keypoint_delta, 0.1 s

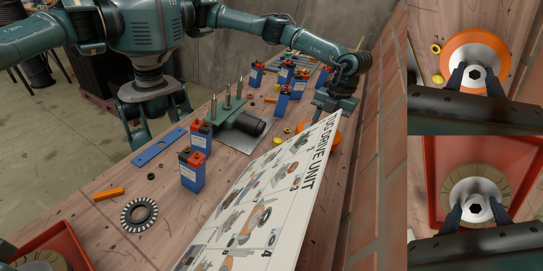R -308 401 72, 0 100 0, -96 0 28, 54. L 401 376 504, -1 100 -1, 69 0 -73, 39. Base. Camera 1315, 1 64 77, 100 -1 0

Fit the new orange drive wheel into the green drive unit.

R499500500501500501500500501 L474472513487500501511500496 B500500500
